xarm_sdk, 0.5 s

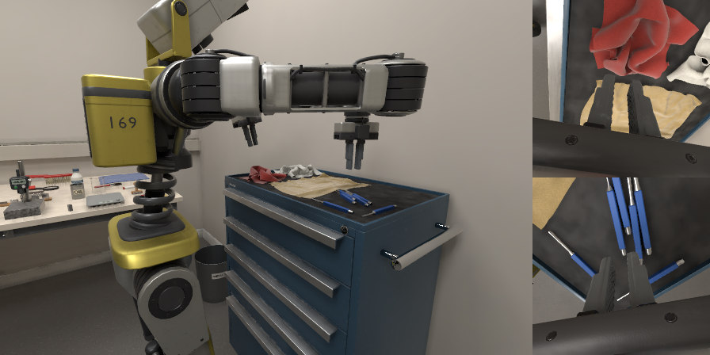R 495 -171 505, 0 0 -100, 90 -44 0, 15. L 410 248 547, 19 -16 -97, 98 8 18, 16. Base. Camera -117 -626 614, 55 81 -20, 83 -56 0
right.set_servo_cartesian([495.1, -170.7, 504.6, 179.9, 0.0, 64.0])
right.set_gripper_position(114)
left.set_servo_cartesian([409.5, 248.0, 547.3, 169.7, 10.1, 93.0])
left.set_gripper_position(122)
base.move(0.0, 0.0, 0.0)

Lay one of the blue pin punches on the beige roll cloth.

right.set_servo_cartesian([486.9, -183.2, 444.1, 180.0, 0.1, 62.8])
left.set_servo_cartesian([409.7, 247.8, 547.1, 169.7, 10.1, 93.0])
base.move(0.0, 0.1, 0.0)
